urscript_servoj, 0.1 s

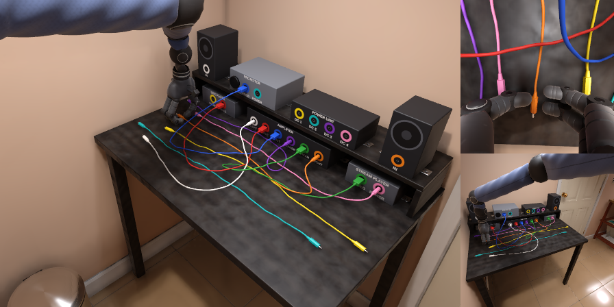R joints 76 49 -104 56 -62 7 -27, 854 -626 3, 3 5 -100, -61 80 2, 18, tips 0 -21 159, 15 19 160, -15 20 160. Torso joints 828. Base. Camera -411 -650 775, 80 -10 -60, -12 -99 1
servoj([1.3216, 0.8561, -1.8128, 0.9807, -1.0827, 0.1309, -0.4796])
rq_move(225)
set_thumb([0.000, -0.021, 0.159])
set_index([0.015, 0.019, 0.160])
set_middle([-0.015, 0.020, 0.160])
set_torso([0.828])
set_base([0.000, 0.000, 0.0000])

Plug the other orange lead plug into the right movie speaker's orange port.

servoj([1.3199, 0.8556, -1.8124, 0.9804, -1.0806, 0.1314, -0.4793])
rq_move(241)
set_thumb([0.000, -0.016, 0.159])
set_index([0.015, 0.014, 0.160])
set_middle([-0.015, 0.015, 0.160])
set_base([0.000, 0.000, -0.0001])
